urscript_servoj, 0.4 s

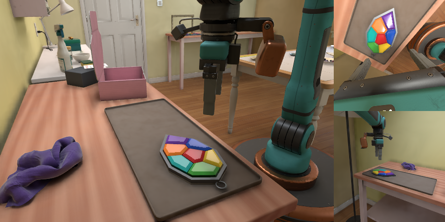R joints 4 -1 102 0 80 -119, 641 -45 154, -1 0 -100, -91 -42 1, 110. Camera 1039 199 326, -66 -63 -40, -69 73 -1
servoj([0.0767, -0.0212, 1.7756, -0.0007, 1.3901, -2.0852])
rq_move(0)

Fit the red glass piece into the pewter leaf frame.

halt
